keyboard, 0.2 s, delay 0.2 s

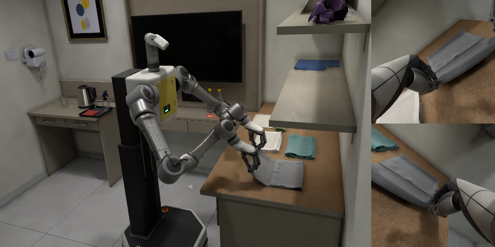R 261 803 1421, 5 100 -2, 92 -5 -38, 2, tips 18 49 134, 25 65 136, 7 69 134, -11 61 131. L 340 803 1636, 4 100 -2, -92 5 38, 1, tips 18 -47 134, 24 -64 135, 6 -65 135, -11 -59 132. Base. Camera 887, -2 36 93, 100 7 0

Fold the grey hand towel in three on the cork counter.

R> d16 r11 s6 l1 x2 L> d16 r11 s6 l1 x1
